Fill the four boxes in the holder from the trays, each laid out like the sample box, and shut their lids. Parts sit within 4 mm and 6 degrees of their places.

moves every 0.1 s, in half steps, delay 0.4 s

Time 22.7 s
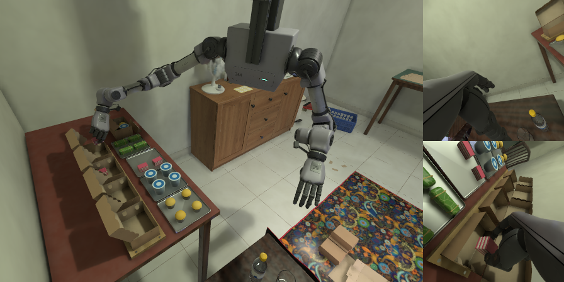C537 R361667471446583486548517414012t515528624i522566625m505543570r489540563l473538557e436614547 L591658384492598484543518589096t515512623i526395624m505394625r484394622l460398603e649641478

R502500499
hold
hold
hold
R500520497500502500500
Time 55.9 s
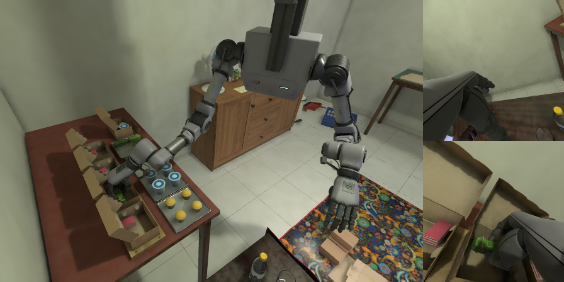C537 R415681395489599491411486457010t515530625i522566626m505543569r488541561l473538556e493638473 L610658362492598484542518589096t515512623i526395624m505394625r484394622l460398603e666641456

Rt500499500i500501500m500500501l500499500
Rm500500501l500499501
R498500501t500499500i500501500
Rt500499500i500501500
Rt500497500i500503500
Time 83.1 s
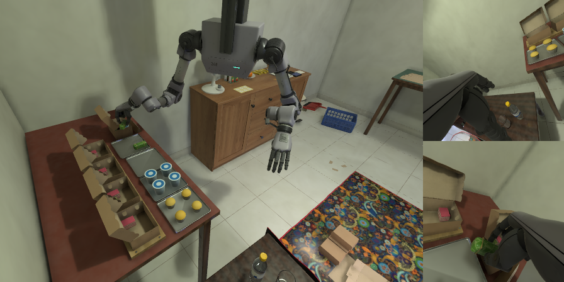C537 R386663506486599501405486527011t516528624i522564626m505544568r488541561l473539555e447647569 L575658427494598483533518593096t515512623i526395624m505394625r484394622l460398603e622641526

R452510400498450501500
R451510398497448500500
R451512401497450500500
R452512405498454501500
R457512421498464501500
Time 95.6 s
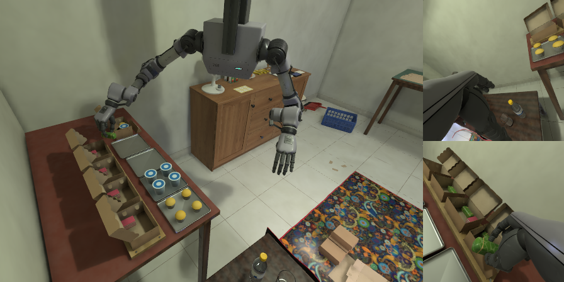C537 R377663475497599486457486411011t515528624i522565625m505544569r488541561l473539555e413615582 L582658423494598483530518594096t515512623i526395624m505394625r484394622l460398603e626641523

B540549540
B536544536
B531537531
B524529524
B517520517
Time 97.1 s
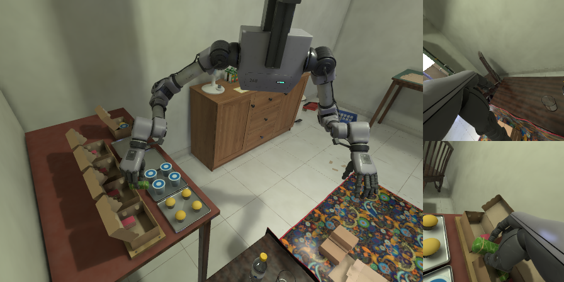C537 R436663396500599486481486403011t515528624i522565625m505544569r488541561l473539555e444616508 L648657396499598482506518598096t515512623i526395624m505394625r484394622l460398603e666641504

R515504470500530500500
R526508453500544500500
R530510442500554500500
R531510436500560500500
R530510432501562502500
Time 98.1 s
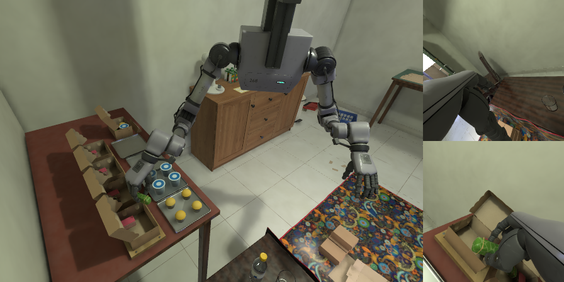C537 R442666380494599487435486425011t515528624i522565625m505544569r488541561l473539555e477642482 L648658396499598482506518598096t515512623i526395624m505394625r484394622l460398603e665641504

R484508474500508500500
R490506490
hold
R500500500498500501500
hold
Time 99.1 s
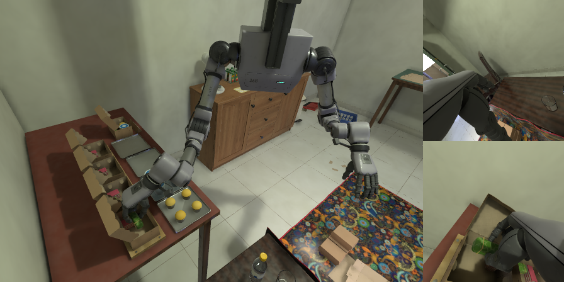C537 R441670363489599491411486456011t515528624i522565625m505544569r488541561l473539555e492637456 L648658396499598482506518598096t515512623i526395624m505394625r484394622l460398603e666641504

R499564498
R500556500
R500542500
R500528500
R500518500t501502500i500497499
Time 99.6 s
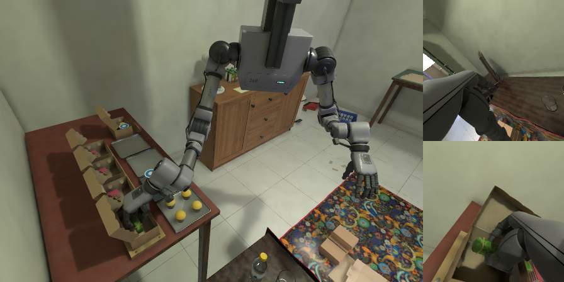C537 R441677362489599491412486455011t515528624i522565625m505544569r488541561l473539555e493637455 L648658396499598482506518598096t515512623i526395624m505394625r484394622l460398603e666641504

Rt500501500i500499500
Rt500499500i500501500
hold
R500500500t500499500i500501500
Rt500499500i500501500
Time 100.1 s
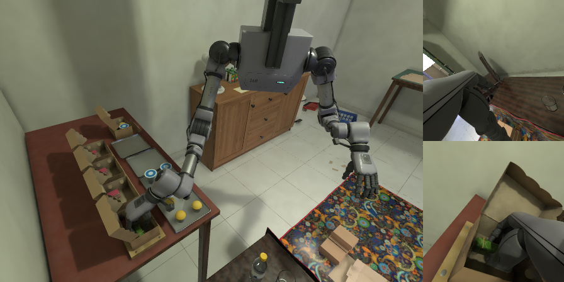C537 R441688362489599491412486456011t515528624i522565625m505544569r488541561l473539555e494637455 L648658396499598482506518598096t515512623i526395624m505394625r484394622l460398603e666641504

Rt500499500i500502500
hold
R500496500
R500482500t500499500m500500501r500500501l500500501
R500468500502496499500m500500503r500499503l500499502
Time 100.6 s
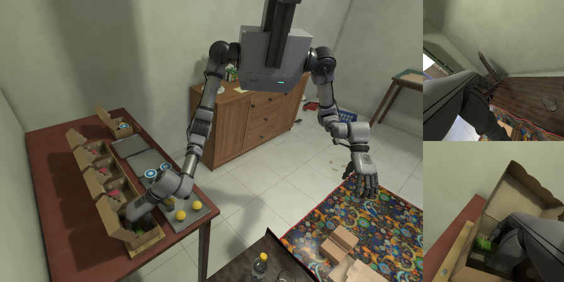C537 R441688362489599491412486456014t514526624i522567625m505544569r488541561l473539555e494637455 L648658396499598482506518598096t515512623i526395624m505394625r484394622l460398603e666641504

R500470503503480500500m500500503r500499503l500499503
R501480504503462500500t501501500i500499500m500500504r500499504l500499503
R502492509504446502500t501500500m500500503
R501496507504438502500t501504499i500496499m500500501r500500501l500500501
R501498507503434500500t500501500i500499500m500500501r500500501
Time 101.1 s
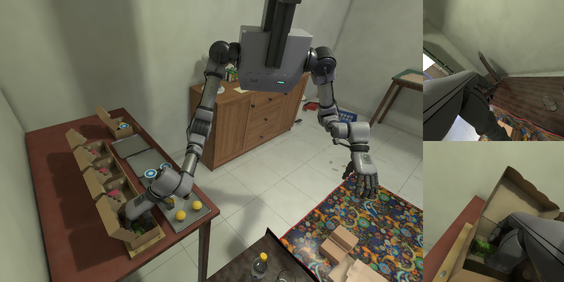C537 R441685362489599491412486455016t514525624i522568625m505544570r489541562l473538556e494637455 L648658396499598482506518598096t515512623i526395624m505394625r484394622l460398603e666641504

R502498506503434500500t500499500
R505500506503434500500t500502500i500498500m500500499r500500499l500500499
R505500506501434502500i500497499m500500497r500500497l500500498
R505502503501434502500t500501500i500499500m500500501r500500501l500500501
R505502503501434502500t500501500i500499500m500500501r500500501l500500501
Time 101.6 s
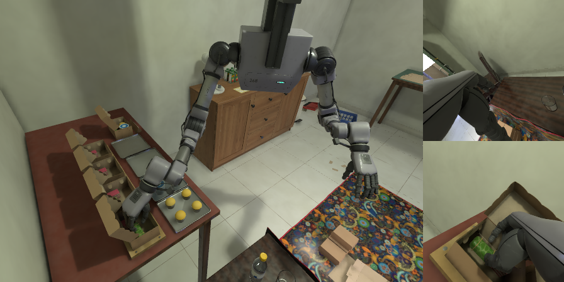C537 R442682363493599490443488419012t515527624i522566625m505543574r489540566l473538559e486640465 L648658396499598482506518598096t515512623i526395624m505394625r484394622l460398603e666641504

R505504503501436502500t500501500i500498500m500500499r500501499l500500499
R507506505501438502500t500498501i500501501m500500501r500500501l500500501
R507512502501444502500t500502500i500498500m500500499r500500499l500500499
R504516502501456502500t500500501i500501500m500500501r500500501l500500501
R504528502500472500500i500501500
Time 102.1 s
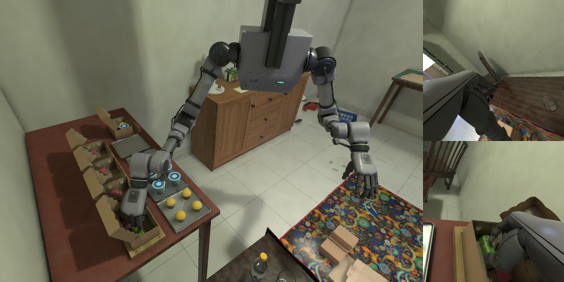C537 R443682365496599489500489401011t515528624i522564625m505543574r489540566l473538559e474636469 L648658396499598482506518598096t515512623i526395624m505394625r484394622l460398603e666641504

R501536502501488502500m500500501r500500501
R497530497497498513500
R495514491493500526500
R492506491490500536500
R491502489489502540500
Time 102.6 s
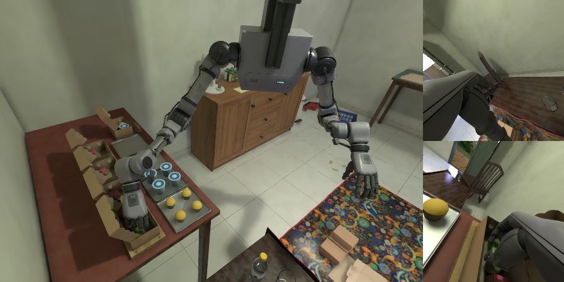C537 R445686365499599488542490410010t515529625i522564625m505543574r489540565l473538559e469630463 L648658396499598482506518598096t515512623i526395624m505394625r484394622l460398603e666641504

R491500489491502533500
R494500492493500523500
R491498492
R492500493498500504500
R493500495
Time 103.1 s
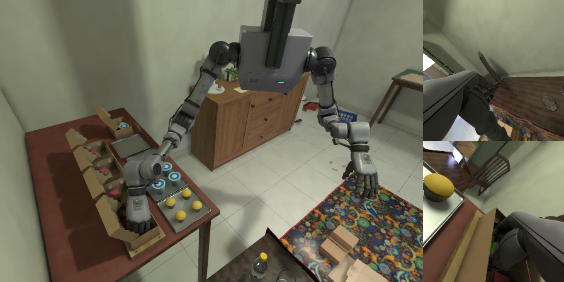C537 R442690363476596483545495411011t515528625i522565625m505543574r489540566l473538559e475634464 L648658396499598482506518598096t515512623i526395624m505394625r484394622l460398603e666641504

R499496498
R505476503
R509452508
R510436510
R506434508
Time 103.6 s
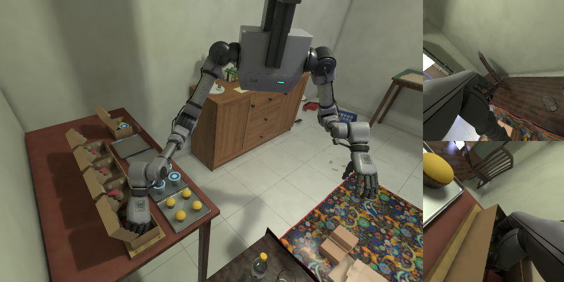C537 R440690361466592480545497411011t515528625i522565625m505543574r489540566l473538559e477635464 L648658396499598482506518598096t515512623i526395624m505394625r484394622l460398603e666641504

R505448503
R504468502
R501486502
hold
hold
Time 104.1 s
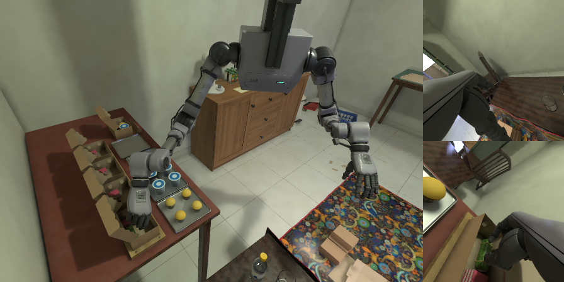C537 R442678363466592479545497411011t515528625i522565625m505543574r489540566l473538559e474636468 L648658396499598482506518598096t515512623i526395624m505394625r484394622l460398603e666641504

hold
R523488515505506496500t499497499i500503500
R548478531511510491500t500494499i501506500
R579480547518516488500t500491500i501509500
R597490553523518484500t500489500i501510500
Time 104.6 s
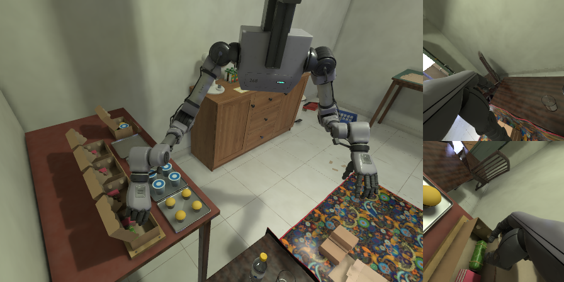C537 R442674363466592480545497411011t515528625i522565626m505543574r489540566l473538559e473635469 L648658396499598482506518598096t515512623i526395624m505394625r484394622l460398603e666641504

R608504554525520483500t500489500i501510500
R611514554526522484500t500493500
R614522552526520484500
R609524549523518484500
R594524543520516486500
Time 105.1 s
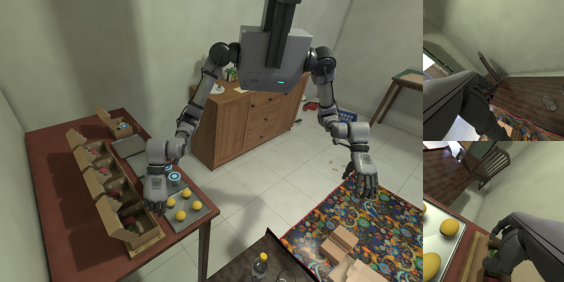C537 R460670374474596496534505406027t515518624i523576626m505543574r489540566l473538559e479640473 L648658396499598482506518598096t515512623i526395624m505394625r484394622l460398603e666641504

R576526537517514489500
R549524522512510493500
R527520511
R511510504503502497500
R504504502
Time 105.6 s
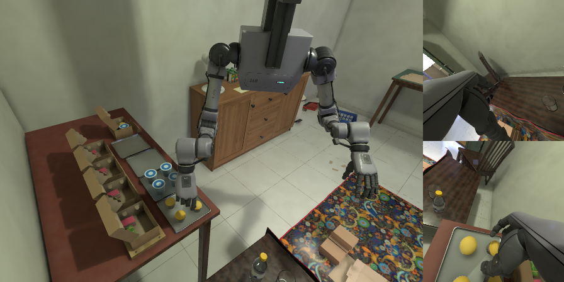C537 R488676387488598518520520404035t515512624i524580626m505543574r489540566l473538559e502648475 L648658396499598482506518598096t515512623i526395624m505394625r484394622l460398603e666641504

hold
hold
hold
R498516501
R498530501
R500536503
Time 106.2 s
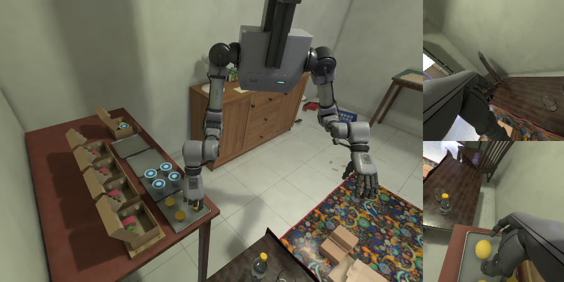C537 R493679390492597523517524404035t515512624i524580626m505543574r489540566l473538559e509648476 L648658396499598482506518598096t515512623i526395624m505394625r484394622l460398603e666641504

R498530501t500503500i500498500
R500524500t500506500i499495500
R500518500
Rt500504500i500495500
Rt500504500i500495500
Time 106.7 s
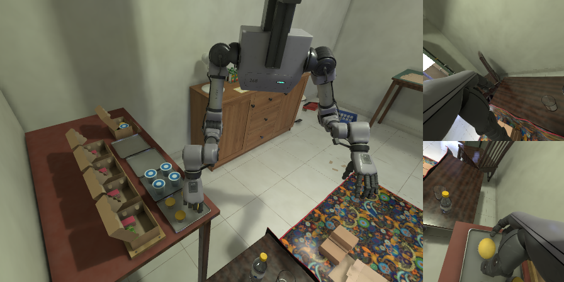C537 R493685390492597523517524404034t515512624i524580626m505543574r489540566l473538559e509649478 L648658396499598482506518598096t515512623i526395624m505394625r484394622l460398603e666641504

R500500500i500495500
Rt500501500i500499500
Rt500502499i500498499m500500499r500500499l500500499
Rm500500498r500500498l500500498
Rt501504500i500497500m500500497
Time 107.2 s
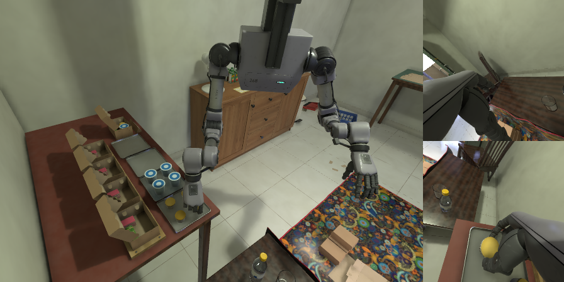C537 R493688390492597523517524404025t515519625i523573626m505543574r489540566l473538559e509649478 L648658396499598482506518598096t515512623i526395624m505394625r484394622l460398603e666641504

Rr500500498
R497488500l500500499
R493466498m500500499
R474450493t500502499i500496499
R442448488
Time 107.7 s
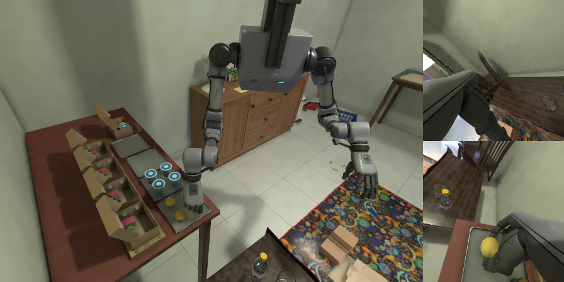C537 R493688390492597523517524404024t515520624i523573626m505543572r489540564l473538558e509649478 L648658396499598482506518598096t515512623i526395624m505394625r484394622l460398603e666641504

R414448482
R398444479
R396446476
R392450474
R394462467
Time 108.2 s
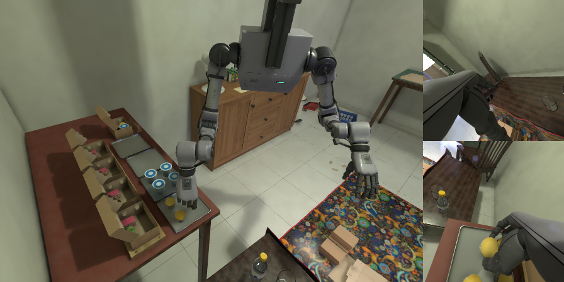C537 R485678389492597523517524404023t515519624i523572625m505543570r489540563l473538557e503648476 L648657396499598482506518598096t515512623i526395624m505394625r484394622l460398603e666641504

R394478457
R405496453498500501500
R426510457
R448516465
R467514475
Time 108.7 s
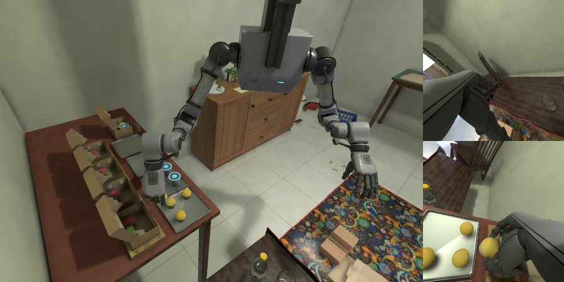C537 R457666381492597523517524404023t515519624i523571625m505543570r489540563l473538557e477637469 L648658396499598482506518598096t515512623i526395624m505394625r484394622l460398603e666641504

R483510485
hold
hold
hold
hold
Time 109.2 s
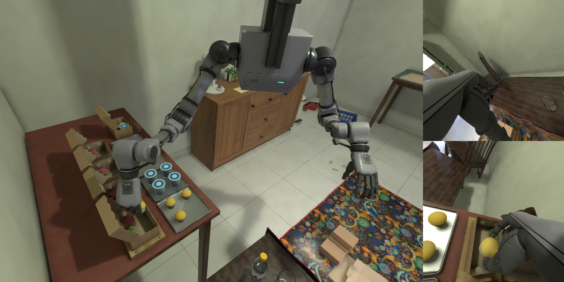C537 R441668372492597523517524404023t515520624i523571625m505543570r489540563l473538557e471627457 L648658396499598482506518598096t515512623i526395624m505394625r484394622l460398603e666641504

R502522499
R504544499
R506562501
R503564500
R498556501
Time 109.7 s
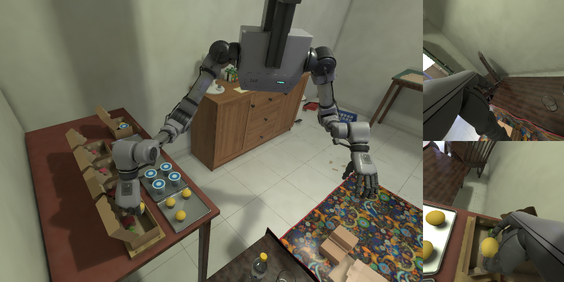C537 R441669372491597522517524404023t515520624i523571625m505543570r489540563l473538557e471627456 L648658396499598482506518598096t515512623i526395624m505394625r484394622l460398603e666641504

R500542500
R500528500
R500518500i500499500
R499508498t500501500
Rt500499500i500501500
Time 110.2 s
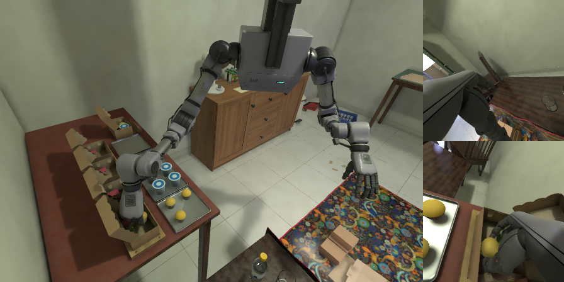C537 R441684372492597523517524404023t515520624i523571625m505543570r489540563l473538557e474629456 L648658396499598482506518598096t515512623i526395624m505394625r484394622l460398603e666641504

hold
Rt500499500i500501500
Rt500498500i500501500
Rt500497500i500502500
Ri500502500
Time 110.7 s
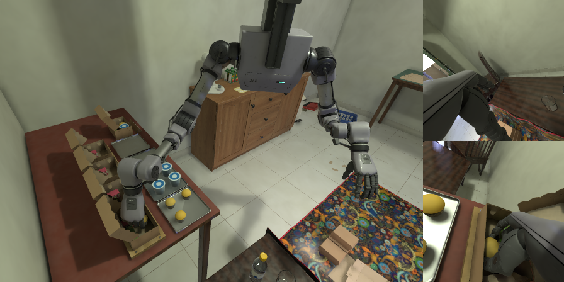C537 R441687372491597523517524404024t515519624i523572625m505543570r489540563l473538557e476629455 L648658396499598482506518598096t515512623i526395624m505394625r484394622l460398603e666641504

Rt500499500i500502500m500500501r500500501l500500501
Ri500502500m500500502r500500502l500500502
R500500500503500500500m500500503r500500502
R502498499511498504500i500501500r500500502
R503496495523498510500m500500502l500500501
R505494491534498514500
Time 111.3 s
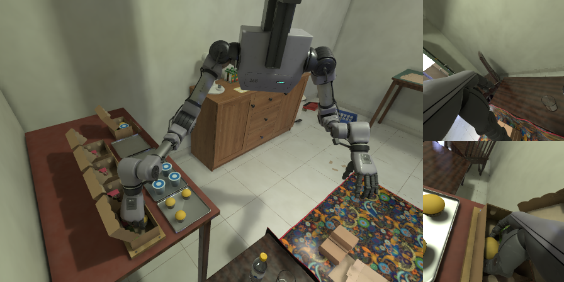C537 R441687372491597522517524404028t515516624i523575625m505543571r489540564l473538557e476629455 L648658396499598482506518598096t515512623i526395624m505394625r484394622l460398603e666641504

R506492488540496514500
R505492491532496510500
R505492496520498509500
R501498504512498506500
R498500510508498504500
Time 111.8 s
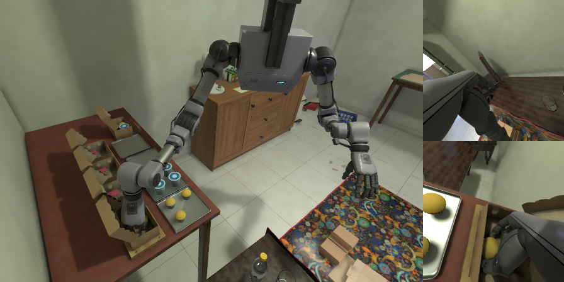C537 R441686371485590540516542411029t515516624i523576625m505543574r489540566l473538559e480623445 L648658396499598482506518598096t515512623i526395624m505394625r484394622l460398603e666641504

R493498511
R493500513504500502500
R493500513
R494500512503500500500
hold
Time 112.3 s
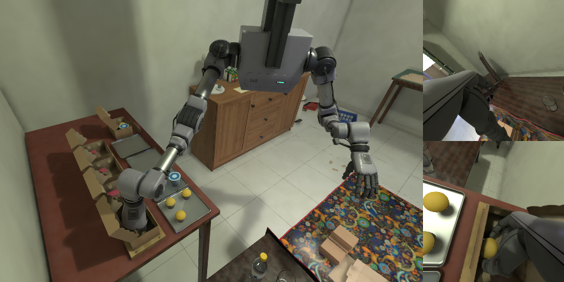C537 R441685372479582553515556419029t515516624i523577625m505543574r489540566l473538559e484611432 L648658396499598482506518598096t515512623i526395624m505394625r484394622l460398603e666641504

R498496501
R503476495
R507454492
R506442495
R506440498
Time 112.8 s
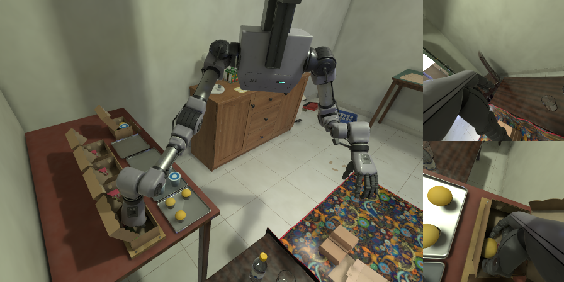C537 R440685375479581554514558420029t515516624i523577625m505543574r489540566l473538559e483614435 L648658396499598482506518598096t515512623i526395624m505394625r484394622l460398603e666641504

R504452499
R503470500
R501486502
hold
hold
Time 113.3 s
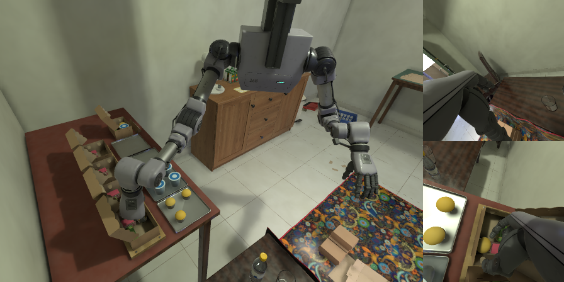C537 R441672373478581554514557419029t515516624i523577625m505543574r489540566l473538559e483616437 L648658396499598482506518598096t515512623i526395624m505394625r484394622l460398603e666641504

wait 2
R513492507496500501500t500496500i500504500
R532486518491500502500
R564490528484500500500
R591498530478498498500
R610516522475498497500
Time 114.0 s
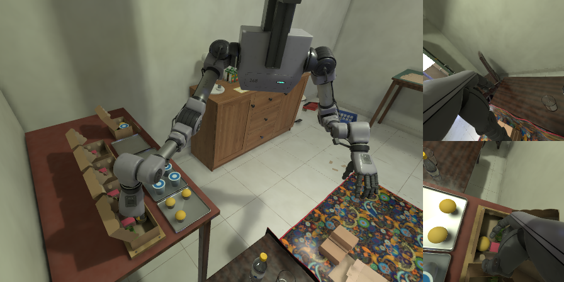C537 R442669374479581554514558420029t515516624i523577625m505543574r489540566l473538559e482616437 L648658396499598482506518598096t515512623i526395624m505394625r484394622l460398603e666641504

R613534509475498497500
R600544499478500498500
R580544497482500497500
R549534497489500499500
R526526497494500499500
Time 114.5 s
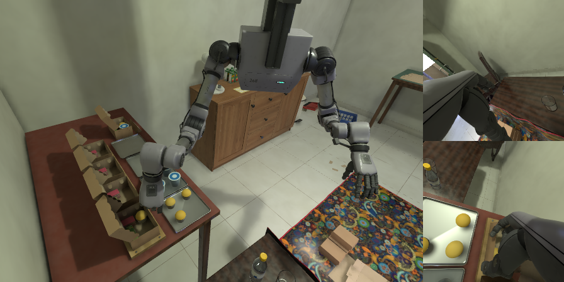C537 R459668379478589540515544411034t515512624i524580625m505543574r489540566l473538559e488634453 L648658396499598482506518598096t515512623i526395624m505394625r484394622l460398603e666641504

R509514498497500500500
hold
R498500501
hold
hold
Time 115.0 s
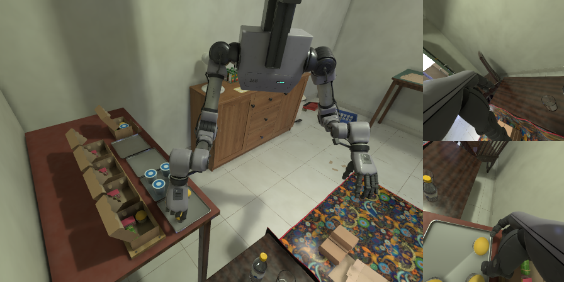C537 R477678377479594527516531406035t515512624i524580625m505543574r489540566l473538559e502642462 L648658396499598482506518598096t515512623i526395624m505394625r484394622l460398603e666641504

R500500500
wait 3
R498516501
R498532501
R498536501
R500534500t500503500i500498500
R500526500t500506500i499495500
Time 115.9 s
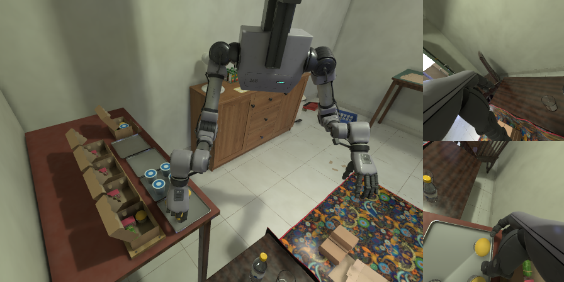C537 R478679378479594527516530406035t515512624i524580625m505543574r489540566l473538559e502642462 L648658396499598482506518598096t515512623i526395624m505394625r484394622l460398603e666641504

R500518500
Rt500504500i499495500
Rt500503500i499495500
Rt500503500i499495500
Rt500499500i500500501
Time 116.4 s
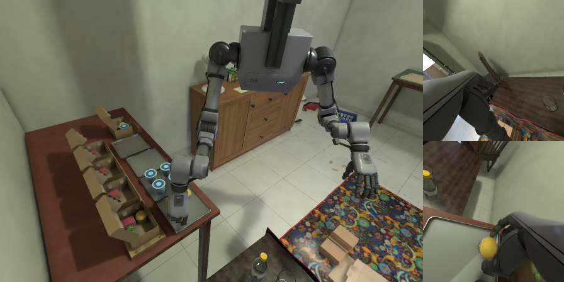C537 R477687378479594527516530406031t515515624i523578625m505543574r489540566l473538559e502643464 L648658396499598482506518598096t515512623i526395624m505394625r484394622l460398603e666641504

Rt501502500i500498500m500500499r500500499l500500499
Ri500498499m500500498r500500498l500500498
R500498500t501504500i500496499m500500497
R500480500t500504500r500500498
R498460501m500500498l500500499
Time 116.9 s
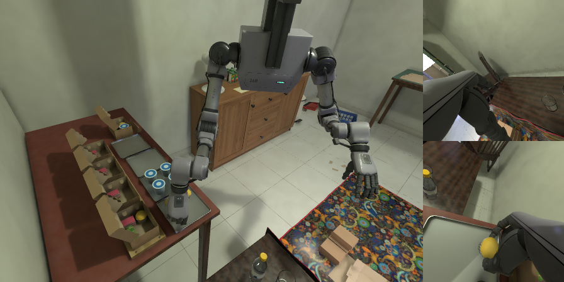C537 R477688378479594527516530406025t515518624i523573626m505543574r489540566l473538559e502643464 L648658396499598482506518598096t515512623i526395624m505394625r484394622l460398603e666641504

R489452506
R477456516
R450458537
R426460557
R409464568
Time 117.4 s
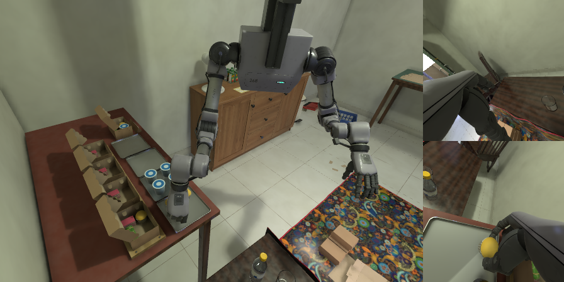C537 R477684378479594527516530406024t515519624i523572626m505543571r489540563l473538557e502643463 L648658396499598482506518598096t515512623i526395624m505394625r484394622l460398603e666641504

R404466572
R406470571
R404470569
R402472569
R399474563
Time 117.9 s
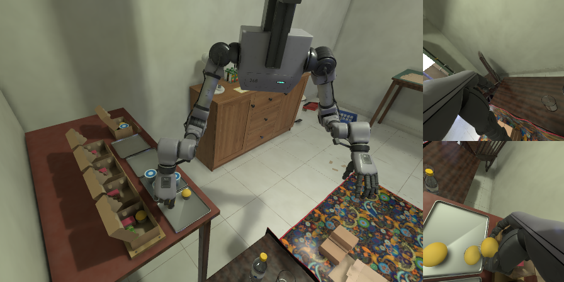C537 R463673389478594526516530406023t515520624i523572626m505543570r489540563l473538557e485643473 L648658396499598482506518598096t515512623i526395624m505394625r484394622l460398603e666641504

R396486540
R395500513
R406512489
R430516474
R457518476
